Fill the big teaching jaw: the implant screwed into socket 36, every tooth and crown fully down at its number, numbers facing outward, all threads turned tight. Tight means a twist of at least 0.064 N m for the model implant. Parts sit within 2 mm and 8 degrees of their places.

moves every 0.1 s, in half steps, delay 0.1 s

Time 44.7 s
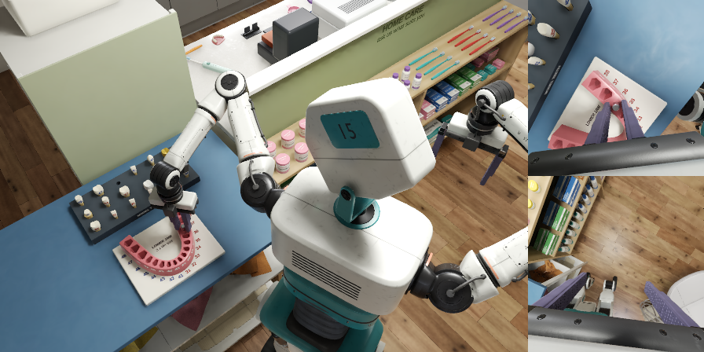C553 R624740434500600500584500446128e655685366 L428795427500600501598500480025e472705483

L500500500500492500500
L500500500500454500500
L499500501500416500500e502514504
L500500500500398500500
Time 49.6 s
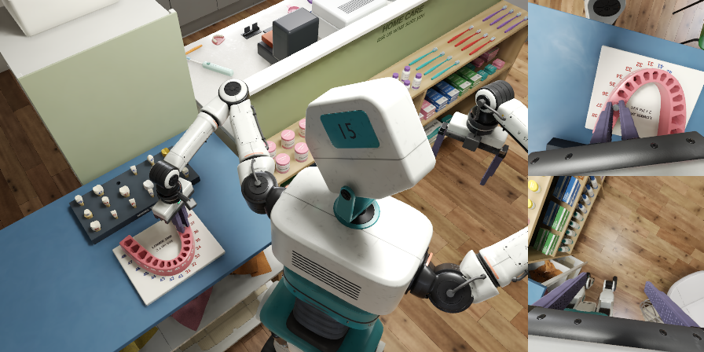C553 R624740434500600500584500446128e655685366 L428795427501600500433500426014e473714486

L499500499500606500500
L499500499500606500500
L499500499500606500500
L499500499500606500500
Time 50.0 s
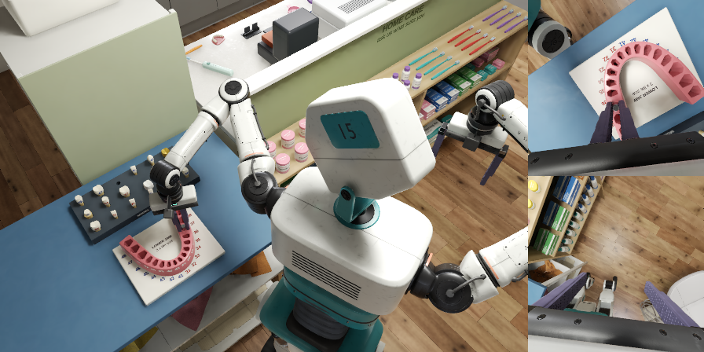C553 R624740434500600500584500446128e655685366 L428795427500600499400500496014e474713485

L499500499500606500500
L499500499500606500500e500498500
L499500499500606500500
L499500499500606500500
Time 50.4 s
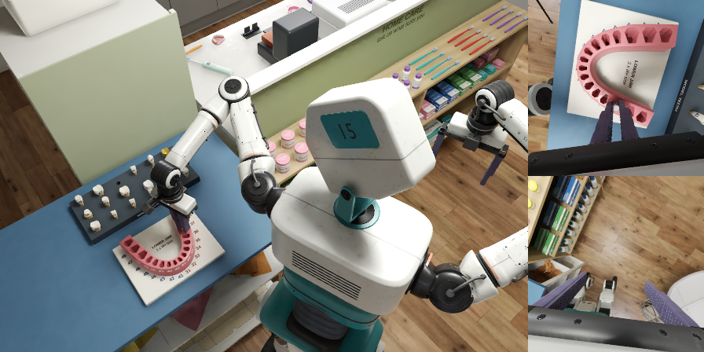C553 R624740434500600500584500446128e655685366 L428795427500600499421500561014e474712485

L499500499500606500500
L499500499500606500500
L497500500500606500500
L497500500500606500500
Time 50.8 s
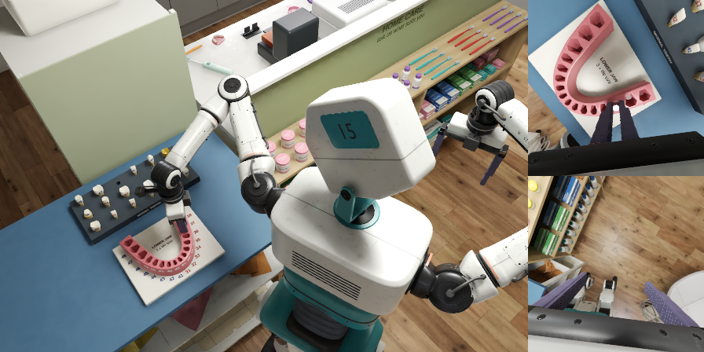C553 R624740434500600500584500446128e655685366 L428795427500600500499500600014e473709485

L497500500501608501500e497498500
L497500500501608501500
L497500500500606500500
L497500500500606500500
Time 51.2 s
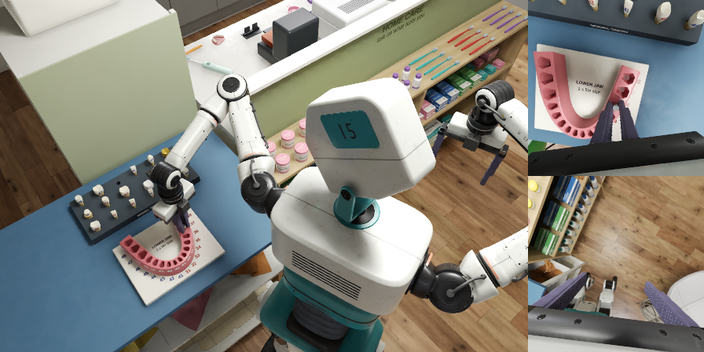C553 R624740434500600500584500446128e655685366 L428795427500600500564500577014e473709484

L500500500500608500500
L501500499500608500500
L499500499500600500500
L500500500500562500500
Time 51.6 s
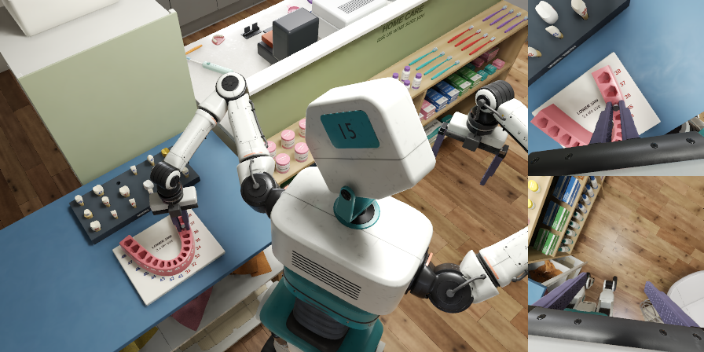C553 R624740434500600500584500446128e655685366 L428795427500600501600500508014e472706484

L500500500500522500500
hold
L500500500500502500500
hold
hold
